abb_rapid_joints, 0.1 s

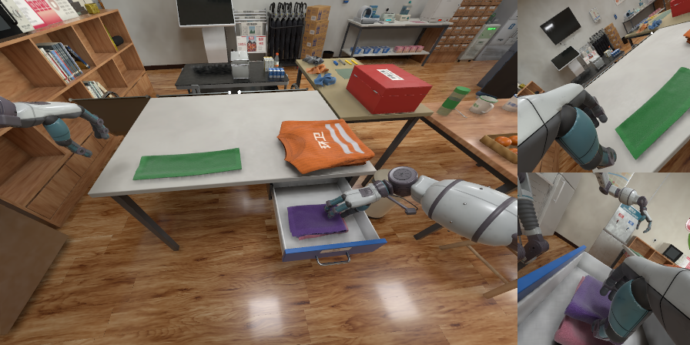R joints 44 70 -38 96 130 -64 -98, 531 -362 706, 1 36 -93, 0 93 36, 50, tips 21 23 153, 30 93 155, 6 93 155. L joints 89 85 -55 114 75 -52 20, 692 457 1012, 13 -3 -99, -97 21 -13, 53, tips 21 -21 154, 30 -95 155, 6 -95 154. Torso joints 401. Base. Head -6 49. Camera 225 -8 1349, 66 -6 -75, -10 -100 0
T_ROB_R: MoveAbsJ [44.1,70.2,-38.2,96.3,130.3,-63.6,-97.7], vmax, fine, tool0;
T_ROB_R: g_MoveTo 50.2;
T_ROB_R: Set_thumb [21.3,22.6,153.3];
T_ROB_R: Set_index [30.2,92.8,154.6];
T_ROB_R: Set_middle [6.0,93.5,154.6];
T_ROB_L: MoveAbsJ [88.9,85.0,-55.4,114.1,75.2,-51.6,20.3], vmax, fine, tool0;
T_ROB_L: g_MoveTo 53.1;
T_ROB_L: Set_thumb [21.0,-21.2,153.7];
T_ROB_L: Set_index [29.7,-94.7,154.9];
T_ROB_L: Set_middle [6.1,-94.7,154.3];
Set_torso [401.4];
Set_base [0.0,0.0,0.0];
Set_head [-5.6,48.8];

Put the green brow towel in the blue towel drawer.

T_ROB_R: MoveAbsJ [44.1,71.2,-37.5,96.6,131.0,-64.1,-97.5], vmax, fine, tool0;
T_ROB_R: g_MoveTo 50.0;
T_ROB_R: Set_thumb [21.2,22.1,153.2];
T_ROB_R: Set_index [30.3,92.9,154.6];
T_ROB_L: g_MoveTo 52.9;
T_ROB_L: Set_thumb [20.9,-21.4,153.7];
T_ROB_L: Set_index [29.6,-95.2,154.0];
T_ROB_L: Set_middle [6.3,-95.0,154.0];
Set_base [0.2,0.0,0.0];
Set_head [-5.7,48.8];
